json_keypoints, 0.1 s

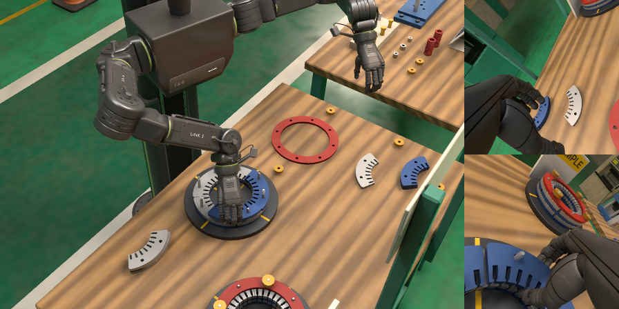R 510 -132 60, 0 -1 -100, 90 -44 1, 39, tips 13 14 104, 17 65 105, 4 65 106, -11 63 102, -23 69 92. L 453 356 238, 0 0 -100, -95 30 -1, 58, tips 12 -4 105, 18 -74 105, 3 -74 105, -11 -75 102, -22 -73 92. Base. Camera 1207 -614 1172, -57 39 -72, 57 82 -1
{"right": {"points": [510.0, -131.2, 179.6, 484.0, -118.8, 59.4, 536.9, -144.8, 59.7], "thumb": [12.7, 13.8, 104.5], "index": [17.3, 65.3, 105.4], "middle": [3.8, 65.3, 105.6], "ring": [-10.5, 63.4, 101.9], "little": [-23.2, 68.6, 91.9]}, "left": {"points": [452.2, 356.4, 358.3, 415.5, 367.8, 238.1, 490.0, 344.6, 238.5], "thumb": [12.3, -3.7, 104.5], "index": [17.7, -74.2, 105.4], "middle": [3.1, -74.3, 105.5], "ring": [-10.5, -74.7, 102.0], "little": [-22.3, -73.3, 92.1]}, "base": [0.0, 0.0, 0.000]}

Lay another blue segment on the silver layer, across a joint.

{"right": {"points": [510.3, -131.3, 173.1, 490.9, -122.0, 52.9, 530.8, -141.6, 53.2], "thumb": [13.8, 41.0, 97.1], "index": [17.4, 49.8, 102.5], "middle": [4.4, 57.4, 104.2], "ring": [-10.7, 60.4, 101.1], "little": [-23.2, 68.4, 91.8]}, "left": {"points": [452.0, 356.4, 358.4, 415.4, 367.8, 238.2, 489.8, 344.6, 238.6], "thumb": [12.4, -3.9, 104.5], "index": [17.7, -74.4, 105.4], "middle": [3.2, -74.5, 105.5], "ring": [-10.5, -74.6, 102.0], "little": [-23.1, -76.2, 90.9]}}
